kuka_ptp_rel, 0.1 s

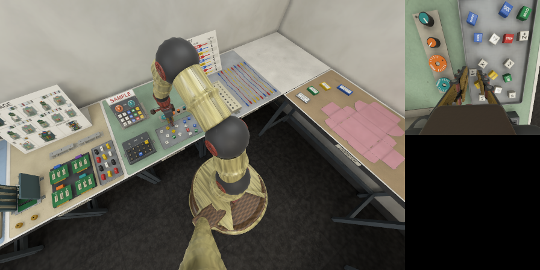R joints 0 21 34 93 0 32 102, 576 -3 37, 0 0 -100, -97 22 0, 26. Torso joints 261. Camera 28 153 882, 35 -28 -89, -62 -79 0

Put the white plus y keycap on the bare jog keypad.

PTP_REL {A1 -0.06, A2 0.24, A3 0.00, A4 -0.17, A5 -0.19, A6 0.04, A7 0.31}
GRIP(15.0)
